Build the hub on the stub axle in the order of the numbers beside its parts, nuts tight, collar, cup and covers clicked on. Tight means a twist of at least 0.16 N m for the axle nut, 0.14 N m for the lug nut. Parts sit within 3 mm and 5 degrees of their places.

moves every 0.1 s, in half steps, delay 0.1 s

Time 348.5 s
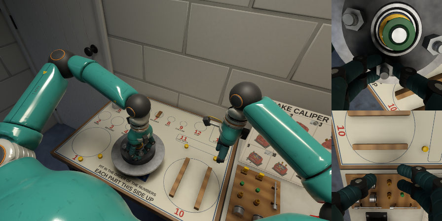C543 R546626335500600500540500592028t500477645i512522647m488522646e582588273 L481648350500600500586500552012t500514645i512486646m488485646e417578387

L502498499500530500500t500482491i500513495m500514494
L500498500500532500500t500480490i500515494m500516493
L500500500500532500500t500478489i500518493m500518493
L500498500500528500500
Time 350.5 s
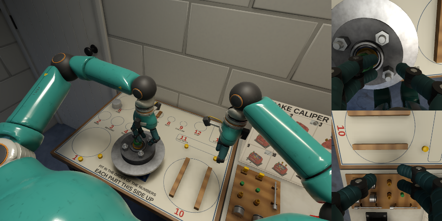C543 R546626335500600500540500592028t500477645i512522647m488522646e582588273 L485637358500600500580500440025t500521645i512480646m488480647e417582389

L515500528500594500500
L512500523500576500500
L508500516500556500500e499508503
L504500507500530500500e500500500
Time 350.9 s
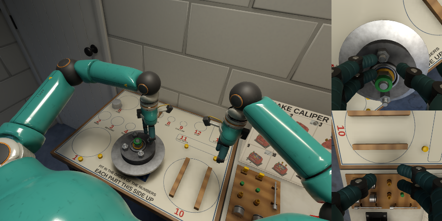C543 R546626335500600500540500592028t500477645i512522647m488522646e582588273 L488637364500600500519500402025t500522645i512479646m488479647e419587390

L501500502e500500500
Le500500500
hold
L500502500
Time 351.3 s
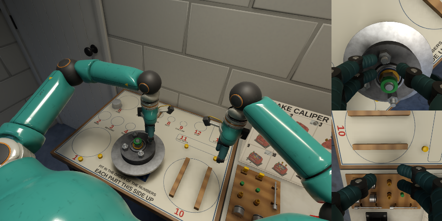C543 R546626335500600500540500592028t500477645i512522647m488522646e582588273 L488637365500600500511500401025t500522645i512479646m488479647e419588390

L498516501
L496530502t500499500m500501500
L496534502i500501500
L498532501
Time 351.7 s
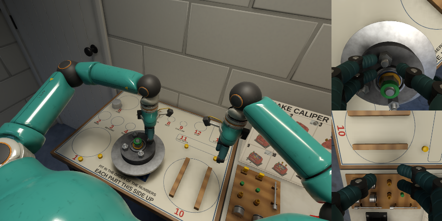C543 R546626335500600500540500592028t500477645i512522647m488522646e582588273 L488641365500600500511500401025t500521645i512479646m488480647e418589391

L500530500
L502528499500498500500t500496500i500503500m500504500
L500516500t500495500i500504500m500505500
Lt500495500i500504500m500505500
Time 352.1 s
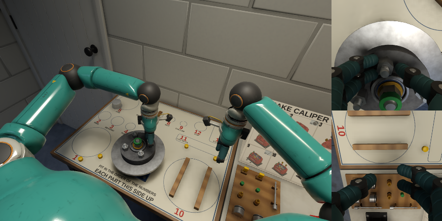C543 R546626335500600500540500592028t500477645i512522647m488522646e582588273 L488648365500600500512500401021t500519645i512481646m488482647e418593391

L500500500t500495500i500504500m500505500
L500500500500502500500t500501500i500499500m500505500
L500500500500516500500t500495498i500503499m500504499
L500500500500530500500t500486494i500510496m500510496
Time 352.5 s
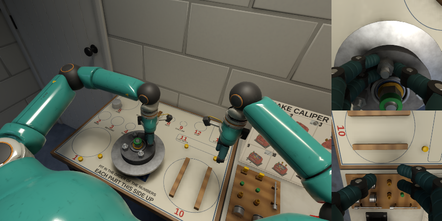C543 R546626335500600500540500592028t500477645i512522647m488522646e582588273 L488648365500600500510500400016t500517646i512482647m488486647e418593391

L500500500500536500500t500485494i500512496
L500500500500536500500t500484493i500513495m500511495
L500500500500536500500t500482492i500514495m500513495
L500498500500538500500t500480490i500515494m500514493e500500500
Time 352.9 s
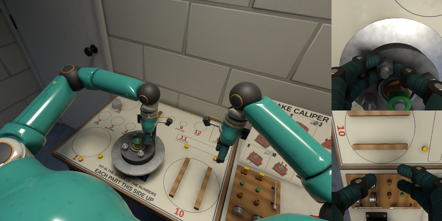C543 R546626335500600500540500592028t500477645i512522647m488522646e582588273 L487648365500600500483500401011t500514645i512485646m488487646e418595392

L500498500500538500500t500478489i500517493m500516493
L501498502500534500500t500477487i500518492m500516492
L503498501499522498500t500477488
hold
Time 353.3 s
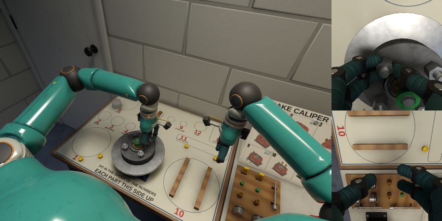C543 R546626335500600500540500592028t500477645i512522647m488522646e582588273 L487648365500600500459500409011t500514645i512485646m488488646e418595392

hold
hold
L500498504502496499500
L499498507502490499500
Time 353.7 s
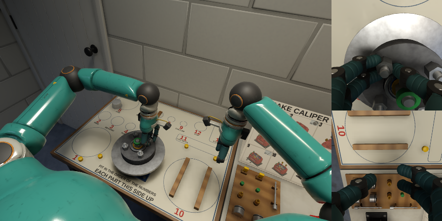C543 R546626335500600500540500592028t500477645i512522647m488522646e582588273 L487648365500600500458500409011t500514645i512485646m488488646e418596392

L498498510500488500500
L497498513500488500500
hold
hold
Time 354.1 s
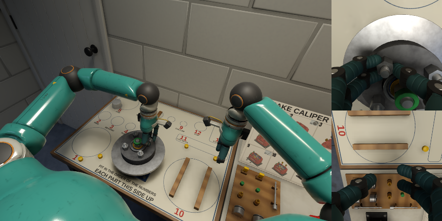C543 R547626335500600500540500592028t500477645i512522647m488522646e582588273 L487648365501600499465500406011t500514645i512485646m488489645e417596392

hold
L497498513503494501500
L496498513503492501500
Li500517493m500514494
L497498513
